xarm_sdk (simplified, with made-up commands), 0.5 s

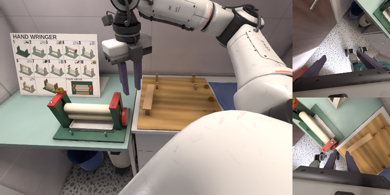R 405 -294 1055, 1 0 -100, -19 -98 0, 36. L 335 286 1177, 0 0 -100, 0 -100 0, 128. Base. Head -48 42. Camera 126 -62 1336, 50 -55 -67, -74 -67 0
right.set_servo_cartesian([404.7, -293.5, 1055.0, -179.9, -0.8, -10.8])
right.set_gripper_position(239)
left.set_servo_cartesian([335.1, 285.5, 1176.9, 179.8, -0.1, 0.0])
left.set_gripper_position(850)
base.move(0.0, 0.0, 0.0)
head.move(-47.6, 42.0)

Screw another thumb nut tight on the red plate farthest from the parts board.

right.set_servo_cartesian([320.6, -362.0, 1017.1, -180.0, 0.0, 12.3])
left.set_servo_cartesian([335.3, 285.6, 1176.5, 179.9, -0.1, 0.1])
